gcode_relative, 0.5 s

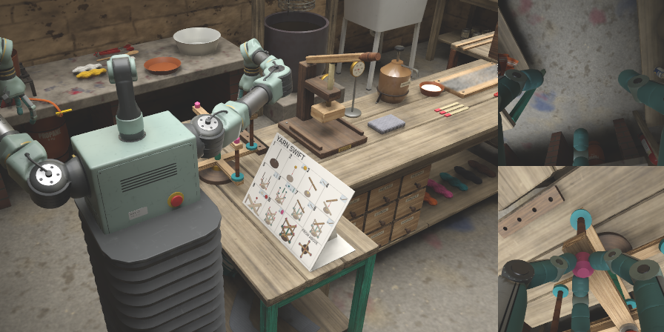R 455 -624 1014, 1 1 -100, -50 86 1, 14, tips 0 -13 145, 15 9 145, -13 7 146. L 596 199 1145, 0 1 -100, -24 97 1, 84, tips 0 50 147, 44 -25 147, -43 -25 146. Base. Camera -1076 327 1959, 71 -43 -56, -53 -85 -1

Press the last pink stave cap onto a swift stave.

T1 G91 G1 X-0.1 Y0.6 Z-12.1 A0.0 B0.0 C0.0 S22.6
